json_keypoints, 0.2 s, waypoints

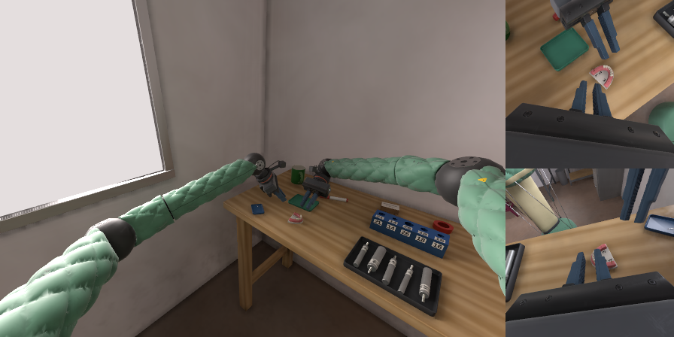R 899 -237 75, -58 58 -57, 71 71 1, 18. L 922 -141 102, 14 -59 -79, -98 0 -18, 13. Camera 159 -3 558, 92 -1 -39, -1 -100 0
{"right": {"points": [968.6, -306.1, 144.4, 886.0, -250.0, 75.4, 912.8, -223.1, 75.6]}, "left": {"points": [905.2, -70.1, 196.7, 906.2, -141.3, 98.7, 938.5, -141.3, 104.6]}}

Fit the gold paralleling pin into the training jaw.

{"right": {"points": [989.4, -323.6, 176.3, 905.9, -268.4, 107.4, 932.3, -241.2, 107.6]}, "left": {"points": [907.4, -68.0, 196.7, 908.2, -139.3, 98.8, 940.5, -139.3, 104.5]}}
